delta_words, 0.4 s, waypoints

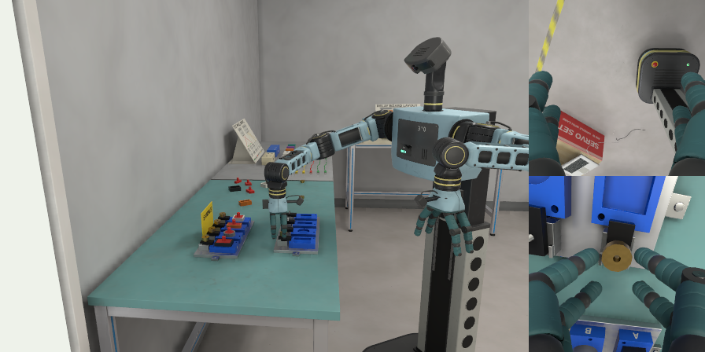R 35 560 1364, 1 100 0, 3 0 -100, 31, tips 18 -24 131, 19 23 131, -19 23 131, -19 -23 131. L 434 422 955, 0 100 0, -37 0 93, 112, tips 19 66 131, 19 -66 131, -19 -66 131, -19 66 131. Base. Camera 621, -1 25 97, 100 3 0

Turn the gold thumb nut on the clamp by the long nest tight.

R right 11 up 1 near 17 tipnear 1 ccw 65 open 1t500500500i500499500m500500500r500500499 L right 0 tipaway 0 B500500500
